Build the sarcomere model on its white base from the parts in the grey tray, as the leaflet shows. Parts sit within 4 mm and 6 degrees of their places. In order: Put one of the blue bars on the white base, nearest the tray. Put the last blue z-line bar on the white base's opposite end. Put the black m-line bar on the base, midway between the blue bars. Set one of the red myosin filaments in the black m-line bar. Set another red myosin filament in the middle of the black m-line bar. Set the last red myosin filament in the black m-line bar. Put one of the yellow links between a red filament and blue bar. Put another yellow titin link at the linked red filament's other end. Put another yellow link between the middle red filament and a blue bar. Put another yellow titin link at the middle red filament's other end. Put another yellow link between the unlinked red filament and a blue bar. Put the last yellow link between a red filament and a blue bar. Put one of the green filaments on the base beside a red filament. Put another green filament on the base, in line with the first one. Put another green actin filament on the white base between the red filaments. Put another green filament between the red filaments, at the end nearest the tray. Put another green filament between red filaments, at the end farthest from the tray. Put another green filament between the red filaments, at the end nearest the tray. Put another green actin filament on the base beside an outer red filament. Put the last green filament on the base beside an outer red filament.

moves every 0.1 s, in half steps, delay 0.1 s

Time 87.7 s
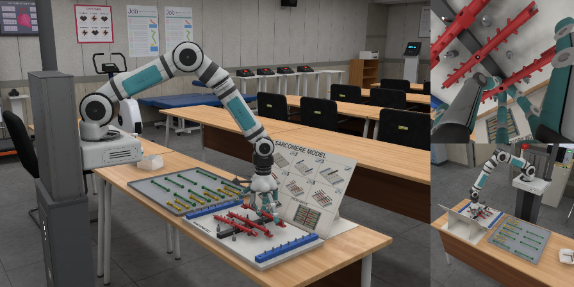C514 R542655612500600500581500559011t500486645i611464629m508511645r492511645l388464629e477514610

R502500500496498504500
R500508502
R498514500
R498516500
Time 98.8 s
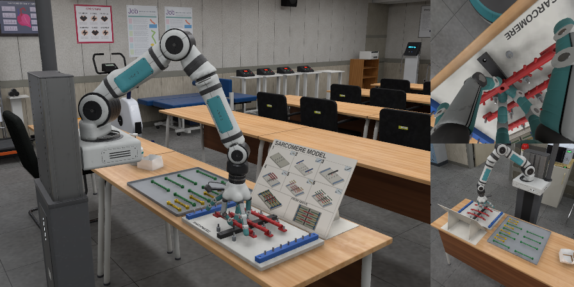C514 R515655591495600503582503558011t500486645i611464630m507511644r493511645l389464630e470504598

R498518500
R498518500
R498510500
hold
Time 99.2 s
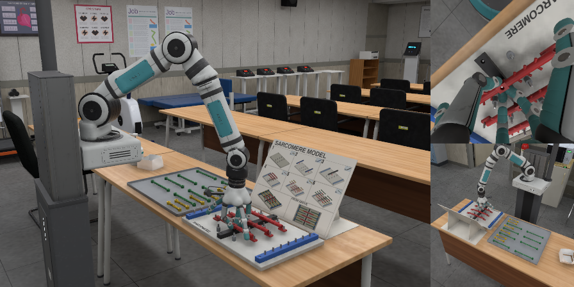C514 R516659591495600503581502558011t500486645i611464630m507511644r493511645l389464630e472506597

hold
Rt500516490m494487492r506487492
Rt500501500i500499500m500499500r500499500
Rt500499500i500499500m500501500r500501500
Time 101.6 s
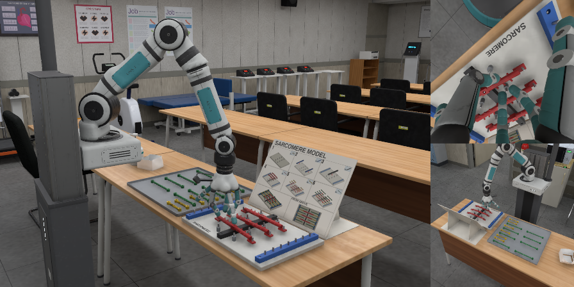C514 R504650604496600502581502558027t500479647i612463629m513517647r488518647l387463629e464496604

hold
hold
R500500498
hold
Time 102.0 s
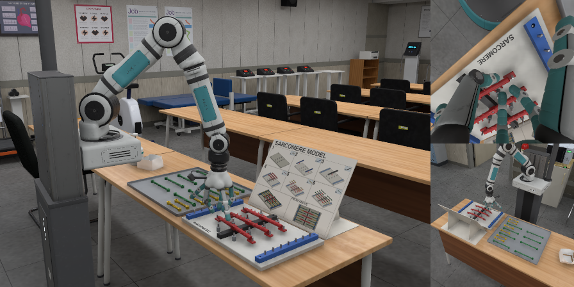C514 R501650608496600502581502558027t500478647i613463629m513518647r487518646l387463629e462494608

R496498500
R487498511
R476498524
R469498533500500498500
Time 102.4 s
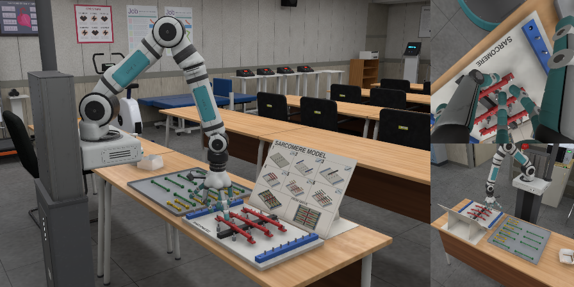C514 R499650610496600503581502558027t500478647i613463629m513518647r487518646l387463629e462494608

R465498535
R453498553
R437500574498500498500
R424500586
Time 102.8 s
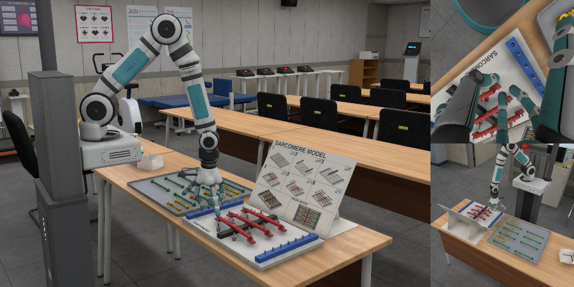C514 R490650620497600502582501558027t500478647i613463629m513518647r487518646l387463629e460491614

R422498588500498498500
R424498586
R426498585500500498500
R426502585
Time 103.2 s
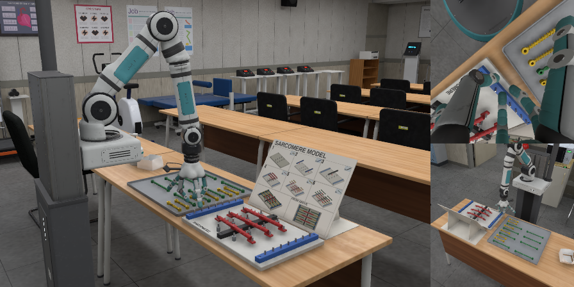C514 R474650638499600501581501558027t500478647i613463629m513518647r487518646l387463629e454489628

R426508583
R433520575500500500500
R446534561
R466542541
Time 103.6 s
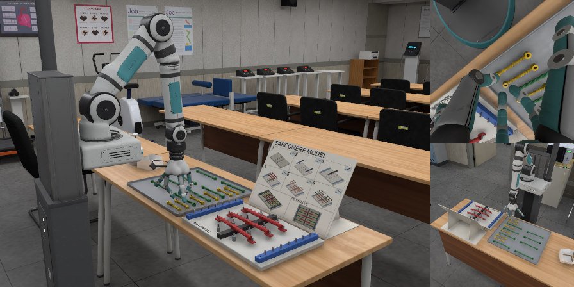C514 R459653655500600500581500558027t500478647i613463629m513518647r487518646l387463629e447489643

R484542520
R495526507
hold
hold
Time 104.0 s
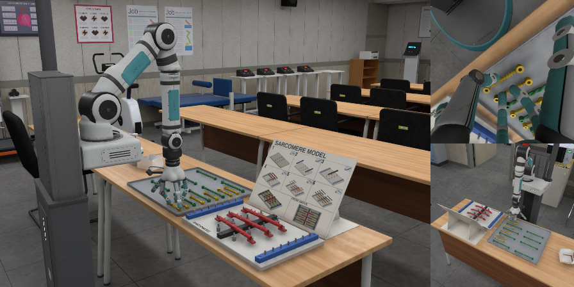C514 R455661659500600500581500558027t500478647i613463629m513518647r487518646l387463629e448497653

hold
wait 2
R502498498
R504498496
hold
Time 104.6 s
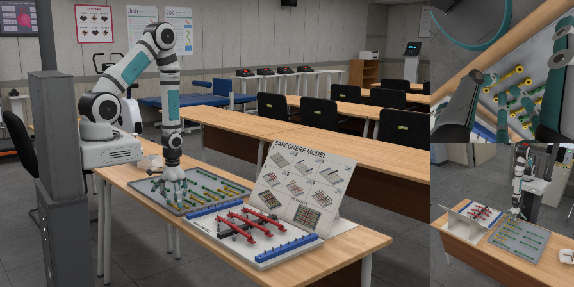C514 R455661659500600500581500558027t500478647i613463629m513518647r487518646l387463629e448497653

hold
hold
R498514500502498500500
R496526500
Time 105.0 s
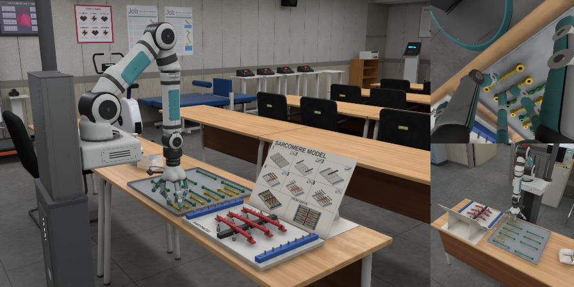C514 R456661659500600500581500558027t500478647i613463629m513518647r487518646l387463629e449497653

R498526500
R500518498
R500510496
hold
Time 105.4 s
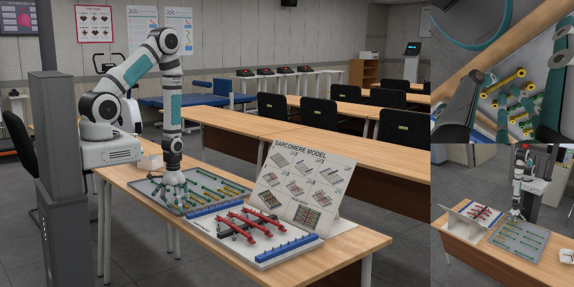C514 R456666659500600500581500559027t500478647i613463629m513518647r487518646l387463629e452502655

hold
R498498498500500498500
hold
hold
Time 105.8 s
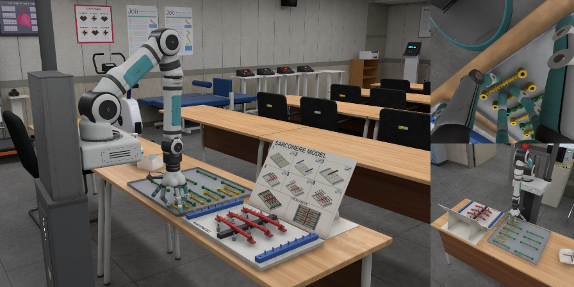C514 R456666659500600500581499559027t500478647i613463629m513518647r487518646l387463629e452502656

hold
Rt500502500m499498500r501499500
R500500498t500506500m497496500r503496500
hold
Rt500505500m496495500r503496500
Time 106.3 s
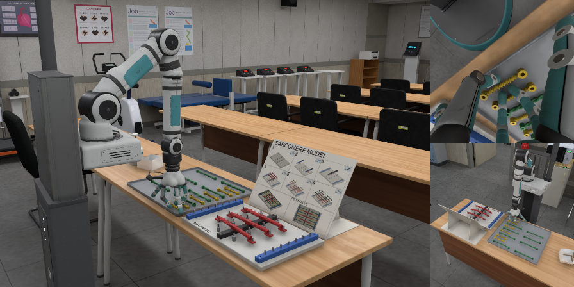C514 R455666659501600500581499559022t500482647i613463629m512516647r489516647l387463629e452502656

Rt500505500m496495500r503496500
Rt500505500m496495500r503496500
Rt500505500m497496500r503496500
Rt500501499m499498499r501499499
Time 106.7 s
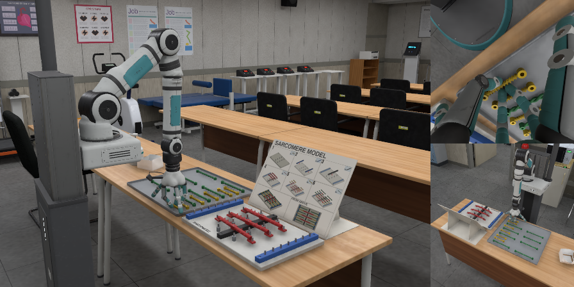C514 R456666660501600500581499559011t500487647i613463629m508511647r492512647l387463629e452502656

Rt500513492i497501502m493490493r506491494l503501503
Rt500522484i494502505m487483486r511484487l505502505
Ri494502505m488484487l506502505
Ri494502505m489484487l506502505
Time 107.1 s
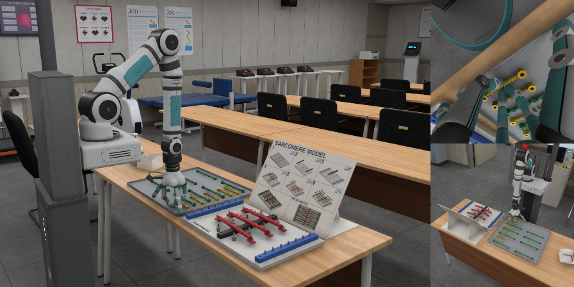C514 R456667660501600500581499559007t500489646i609464632m506510646r493510646l390464632e452502656

Rt500522484i494502505m488482485r511484487l506502505
Rt500523483i494502504m488481485r511483487l506502505
R500496498t500524482i494502504m488480484r511483486l506502504
R500484498i494502504r512482486l506502504
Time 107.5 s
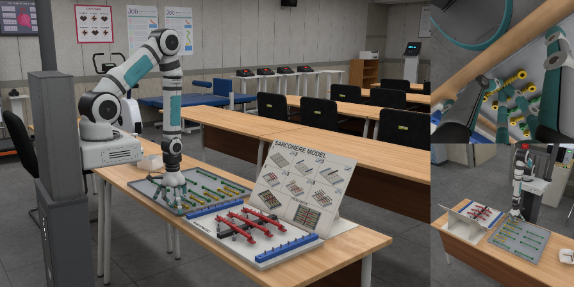C514 R455666659501600500581499559006t500489646i602467637m506509646r494510645l397467638e452502656

R500470496t500525482i494502504l506502504
R505450491t500525481i493502504m487479483l507502504
R514436481i493502504
R532436459i494502503
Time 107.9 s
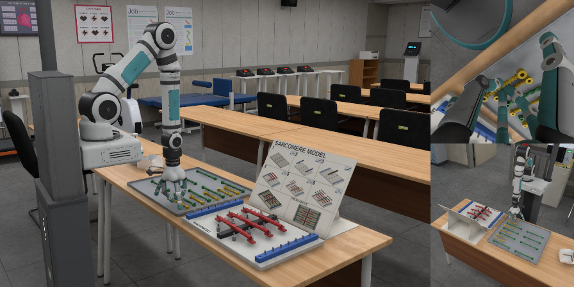C514 R456659658501600500581499559006t500490646i595469642m506509646r494510645l405469642e449496652

R550448435i495502503r511482486l504501502
R563470420
R568488413
R570498413m488479483l502501501
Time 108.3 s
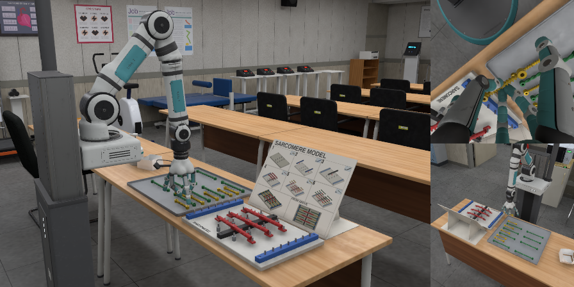C514 R467650645501600501581499559006t500490645i590471645m506509646r494510645l409470644e448487637

R570500413498502500500
R570500411
R570500411
R570500411
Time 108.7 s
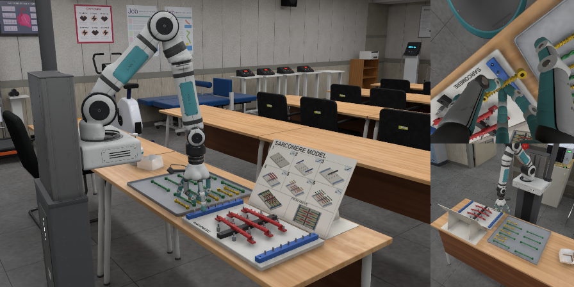C514 R483650627500600500581500559006t500490645i589471645m506509646r494510645l410471645e455489623

R570500411
R568500411
R568498413
R568498413500502500500
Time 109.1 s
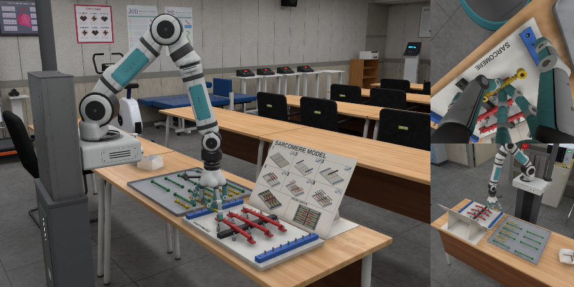C514 R498650608500600500581500559006t500490645i589471645m506509646r494510645l410471645e460492610

R568498413
R568500413
R568498415m488478482l501500500
R568498415
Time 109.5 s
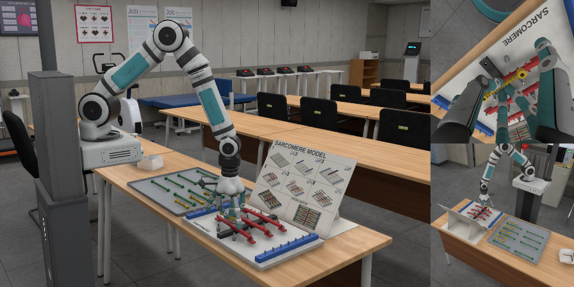C514 R513650590500600501582500558006t500490645i589471645m506509646r494510645l410471645e464497599

R568498415
R566500415498502498500
R564502418
R557506426
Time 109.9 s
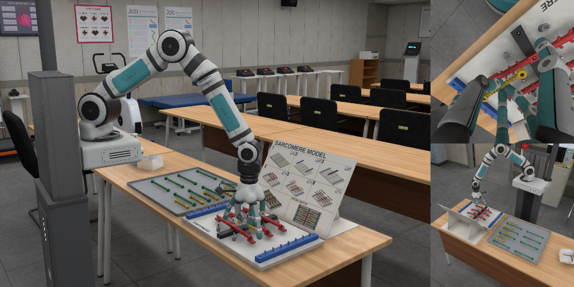C514 R528650572500600500582500557006t500490646i589471645m506509646r494510645l411471645e469505590

R546512439
R532518459
R518520476
R507512489
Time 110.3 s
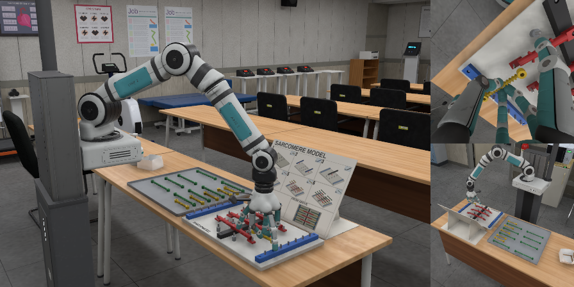C514 R538653561500600500582500557006t500490646i589471645m506509646r494510645l411471645e473514584

hold
Rm489477482r510481486
hold
hold
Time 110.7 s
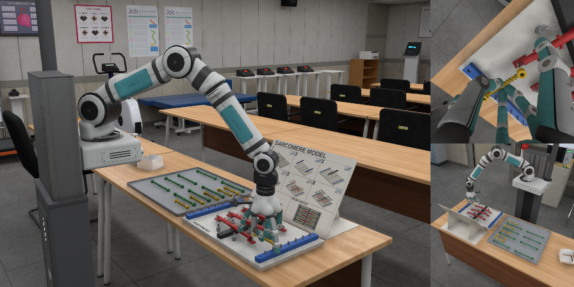C514 R539655560500600500582500557006t500489646i589471645m506509646r494510645l411471645e474516583

hold
R496498502
R494498505
hold
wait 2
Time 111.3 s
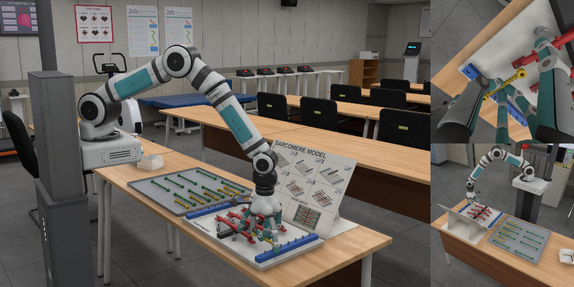C514 R538655560500600500582500557006t500489646i589471645m506509646r494510645l411471645e474516583

Ri513496492r509482487l486495491
Ri514495491l484495490
Ri514495491l484495490
Ri513496490l486496489
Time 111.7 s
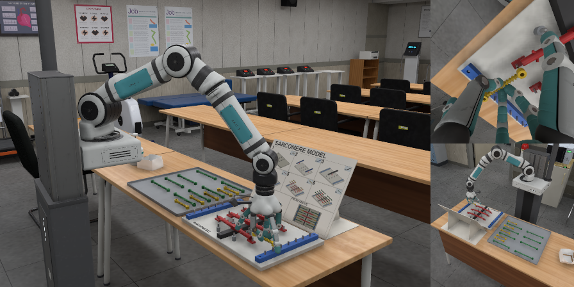C514 R538655560500600500582500557006t500489646i600468639m506509646r494510645l399467638e474516583

Ri510497491
hold
Rl498499498
hold
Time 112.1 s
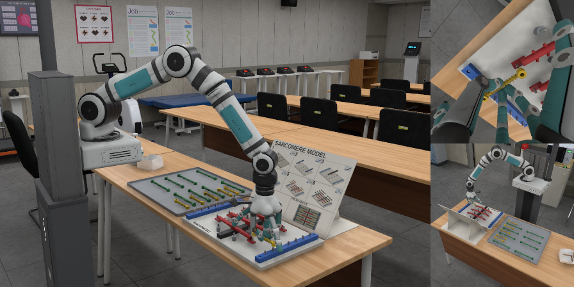C514 R538655560500600500582500557006t500489646i609465631m506509646r494510645l389464630e474516583

hold
R494498497502494500500
R489498495504488500500
R491500495502490500500
R496504498
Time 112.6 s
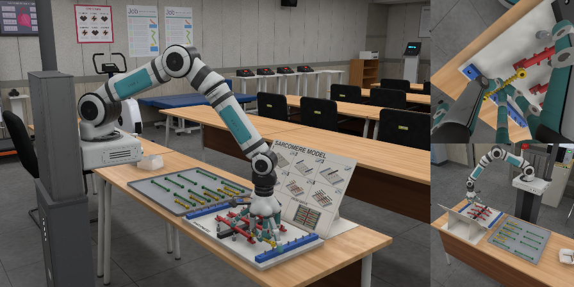C514 R537655560500600502579499561006t500489646i609465631m506509646r494510645l389464629e473516582

R498510500500498500500
R498512500500500500500
R500514502500510500500
R503514506500518500500
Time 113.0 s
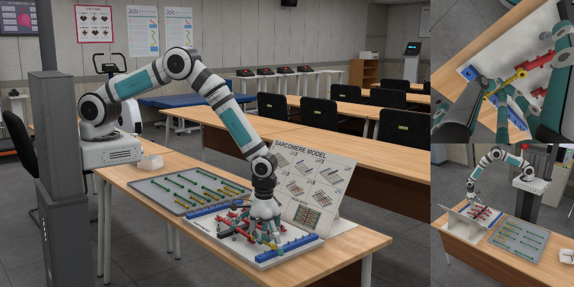C514 R537657559500600502579499561006t500489646i609465631m506509646r494510645l389464629e474517582

R502508504500514500500
R500502502500506500500
hold
hold
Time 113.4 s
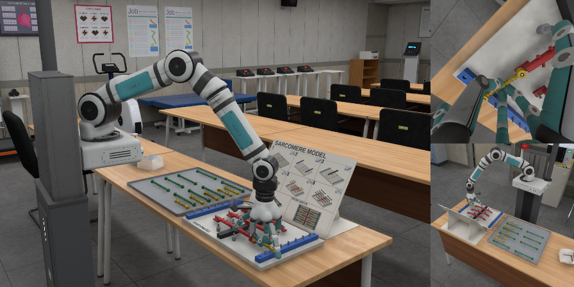C514 R538659560500600502584499555006t500489646i609465631m506509646r494510645l389464629e475519582

hold
Rt500514491i501500499m494488492r505490494
Rt500501500i501500500m500499500r500499500
Rt500499500i501500500m500501500r500501500
Ri499500500r500501500
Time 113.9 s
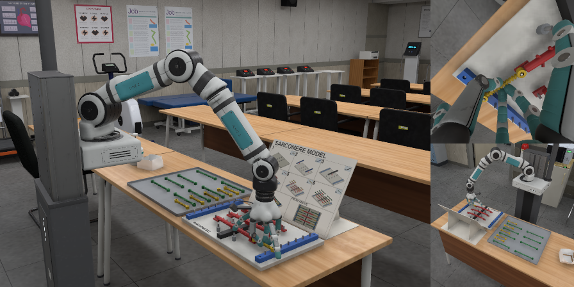C514 R538659560500600502584499555008t500488647i610465631m507510647r493511646l389464629e475519582

Rt500500499i499500500m500500499r499500499
Rt500500499m501500499r499500499
Rt500498499m502502499r498502499
Rt500498499
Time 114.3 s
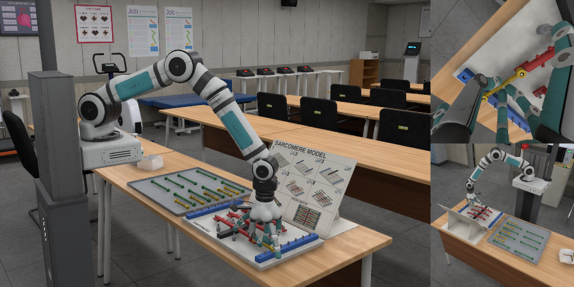C514 R538659560500600502584499555011t500486646i608465632m508511646r492512645l389464629e475519582

Rt500498499r498502500
Rt500498501i502499499m501502501r499501501
Ri503499498m501501501l499500500
Ri503499499m501501501r499500501
Rt500499500i503499499r499500501l500500501
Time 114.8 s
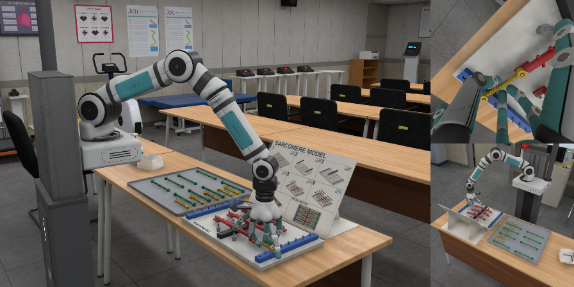C514 R538659560500600502584499555017t500483646i610464630m510513646r490514646l388464629e475520582

Rt500499500l499500500
hold
R498488500
R496472502i501500499
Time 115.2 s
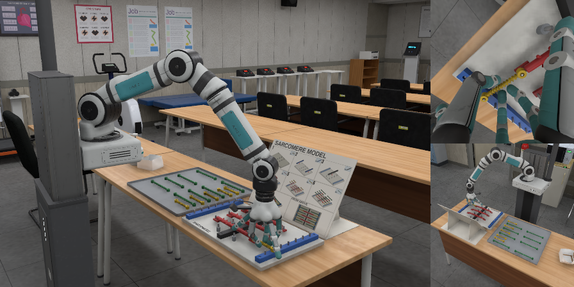C514 R538659560500600502584499555018t500483646i612464630m510514646r490514647l387463629e475520582

R486460517
R470458541
R454466567
R440480584500498500500
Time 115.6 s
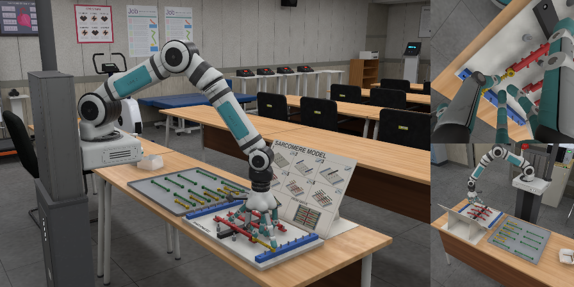C514 R534652566500600502584499555018t500482646i611464631m510514646r489514647l387464629e472512584

R435490593
R433496595
R433498595
R433498593500498500500
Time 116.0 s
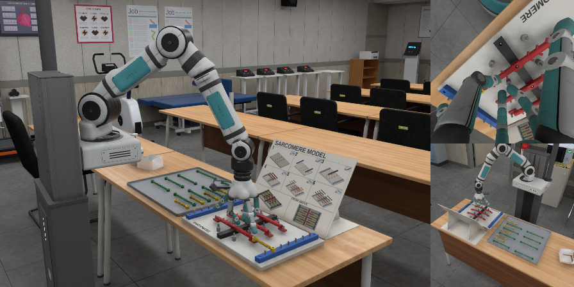C514 R520650585500600501583499555018t500482646i611464631m510514647r489514647l387464630e468502594

R433498593
R433498595
R433498595
R435498593500498502500
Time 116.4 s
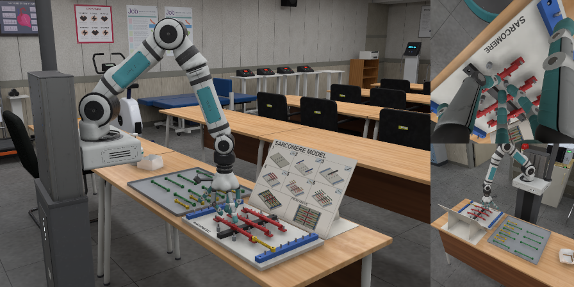C514 R506650605500600501583499556018t500482646i611464631m510514647r489514647l387464630e464495605

R435498593
R433498593
R433498593502498500500
R435500593
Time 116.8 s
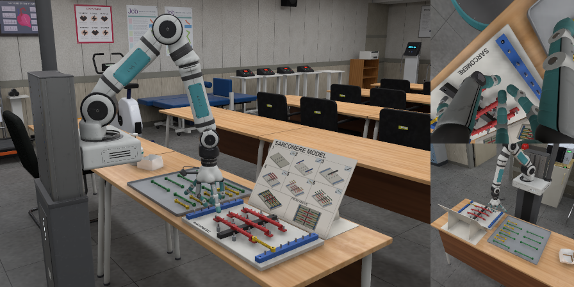C514 R491650625500600500582500557018t500482646i611464631m510514647r489514647l387464630e459491618

R435498593500498500500
R435498595
R435500595
R435504593502498500500
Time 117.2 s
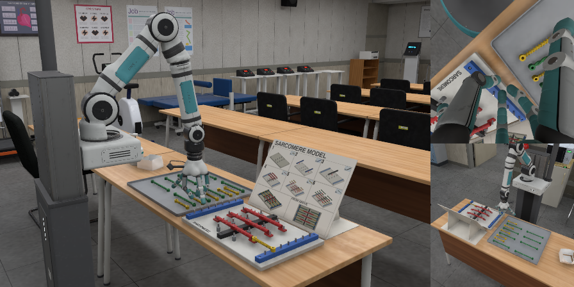C514 R477650645500600500582500558018t500482646i611464631m510514647r489514647l387464630e453489632

R438514584
R447530573
R463540554
R481544532
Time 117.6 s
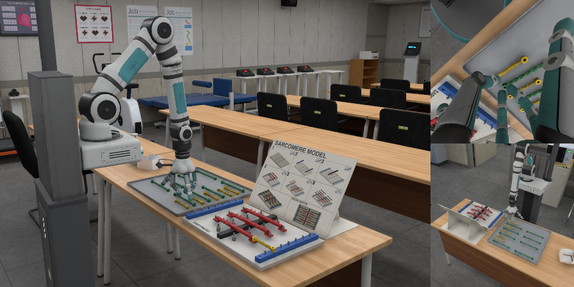C514 R465655662501600500581500559018t500482646i611464631m510514647r490514647l387464630e447492647

R491534511
R498516502
R498502498500498500500
hold
